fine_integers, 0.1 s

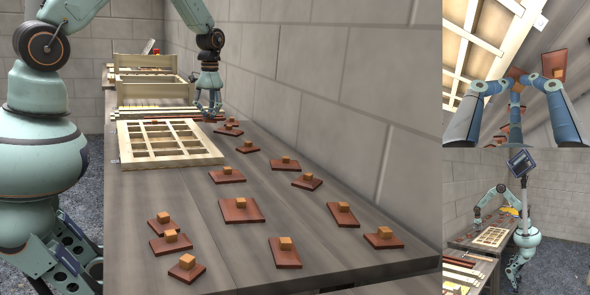R 466 154 87, 0 -4 -100, 100 0 0, 13, tips 0 -12 143, 15 6 144, -15 6 144. Base. Camera 129 -1072 388, 29 90 -32, 96 -29 4
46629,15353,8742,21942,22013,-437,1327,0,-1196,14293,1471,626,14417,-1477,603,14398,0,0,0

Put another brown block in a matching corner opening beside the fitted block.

42104,17702,8760,22018,21896,-628,0,0,-140,13722,-1525,-277,12417,1426,-295,12500,-21,-17,1
